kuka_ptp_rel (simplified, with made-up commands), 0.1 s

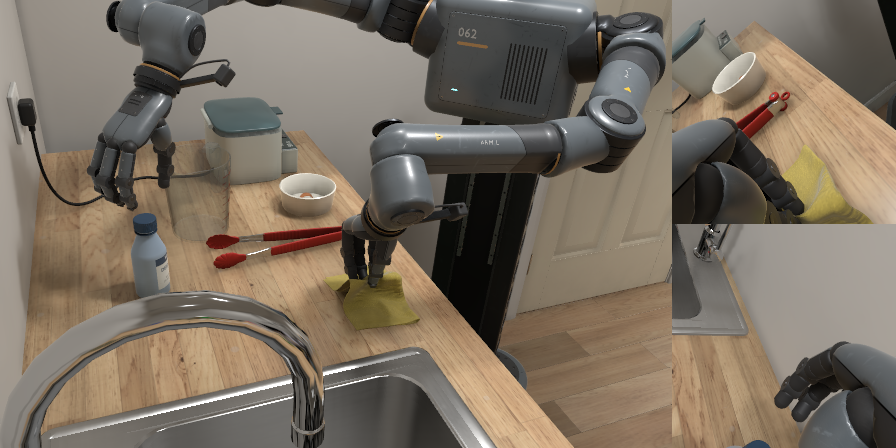R joints 91 74 -96 63 -78 48 -167, 714 -367 182, -1 0 -100, 100 -9 -1, 56, tips 16 10 124, 27 83 124, 6 83 124, -16 82 121. L joints 74 15 -58 56 104 -90 -84, 566 -68 43, 1 2 -100, 72 70 2, 0, tips 15 -38 125, 24 -52 125, 6 -52 125, -13 -48 121. Torso joints 691. Camera 1311 179 585, -80 -33 -50, -41 91 5

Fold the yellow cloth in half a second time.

R: PTP_REL {A1 -0.05, A2 -0.12, A3 0.01, A4 -0.18, A5 0.06, A6 0.00, A7 -0.09}
R: GRIP(55.5)
L: PTP_REL {A1 1.27, A2 0.02, A3 0.68, A4 -1.88, A5 0.14, A6 -1.53, A7 -0.77}
L: GRIP(0.3)
